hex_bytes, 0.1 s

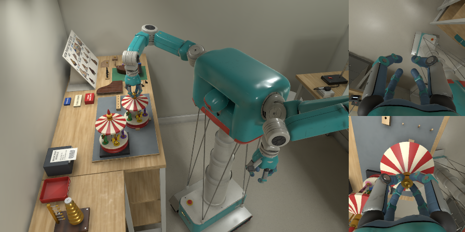R -203 801 1114, -1 100 0, 92 1 -39, 18, tips 0 -16 123, 16 0 123, 0 15 122, -15 0 123. L 321 755 562, 0 100 1, -100 0 6, 30, tips 0 22 123, 22 0 123, 0 -21 123, -22 0 123. Base. Camera 1010, 1 65 76, 100 -2 0

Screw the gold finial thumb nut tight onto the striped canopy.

7F68057FF8017FF7E5D7C8007F080381B8007F580080F802800800800800800800800800800C32800800800800800800800800800800800800800800800
